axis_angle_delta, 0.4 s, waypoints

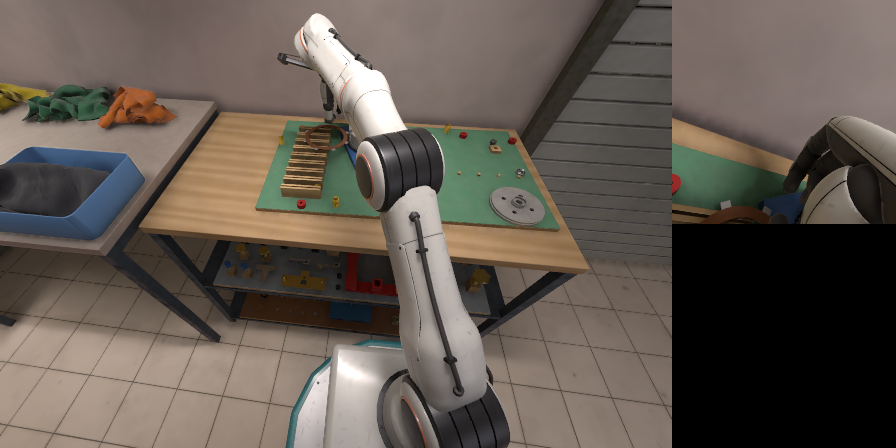R 828 236 844, 2 -1 -100, 93 -35 2, 13, tips 24 42 155, 25 91 157, 9 62 105, -14 57 93, -30 55 85. Base. Head 5 52. Camera 17 164 1313, 62 6 -78, 9 -100 0

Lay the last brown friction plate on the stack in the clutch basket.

position: 0.0 0.1 -1.2; gripper: 1.3; thumb: 0.0 0.0 0.0; index: 0.0 -0.1 0.0; middle: 0.0 0.0 0.0; ring: 0.0 0.0 0.0; little: 0.0 0.0 0.0
base: 0.0 0.0 0.0
